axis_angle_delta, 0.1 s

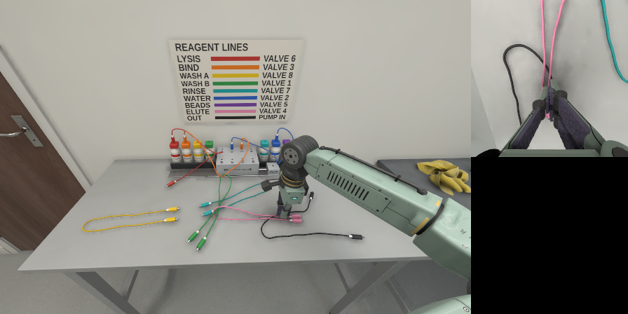R 622 -113 874, 0 1 -100, 100 9 0, 0. Base. Head 6 36. Camera 243 9 1363, 81 8 -58, 10 -100 0

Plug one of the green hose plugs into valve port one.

position: 0.2 0.0 1.4; gripper: 0.0
head: 0.0 0.1
